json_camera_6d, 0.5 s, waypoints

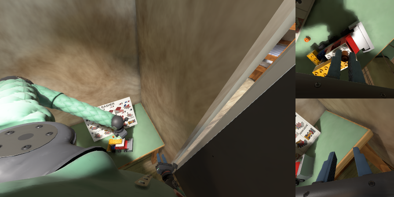R 96 437 751, -18 -37 91, 89 33 31, 35. L -199 298 776, 0 70 71, 74 48 -47, 14. Base. Head 25 45. Camera 915, 0 -70 -71
{"right": {"position": [0.096, 0.437, 0.751], "rotation": [0.412, -0.871, -0.268, 0.892, 0.327, 0.312], "gripper": 0.035}, "left": {"position": [-0.199, 0.298, 0.776], "rotation": [0.673, -0.525, 0.521, 0.740, 0.479, -0.472], "gripper": 0.014}, "base": [0.000, 0.000, 0.000], "head": [0.437, 0.786]}

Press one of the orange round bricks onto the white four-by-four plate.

{"right": {"position": [0.096, 0.437, 0.751], "rotation": [0.413, -0.871, -0.267, 0.892, 0.327, 0.312], "gripper": 0.035}, "left": {"position": [-0.200, 0.315, 0.791], "rotation": [0.673, -0.533, 0.513, 0.740, 0.478, -0.473], "gripper": 0.000}, "base": [0.000, 0.000, 0.000], "head": [0.434, 0.785]}
